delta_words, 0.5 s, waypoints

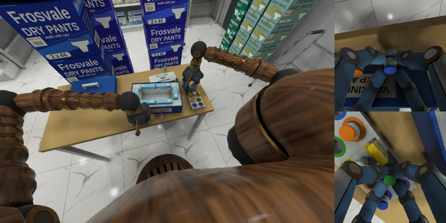R 162 620 553, 0 100 -3, -36 2 93, 16, tips 0 -18 179, 17 0 179, 0 18 179, -19 0 179. L -153 626 320, -2 97 26, -65 18 -74, 28, tips 0 24 179, 23 -1 179, 0 -24 179, -24 0 179. Base. Camera 673, 0 86 50, 100 0 0

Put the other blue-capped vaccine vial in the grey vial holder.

R tipaway 0 open 4t500498500i503500500m500503500r497500500 L tipaway 0 close 16t500491500i492501500m500509500r507500500 B500499500
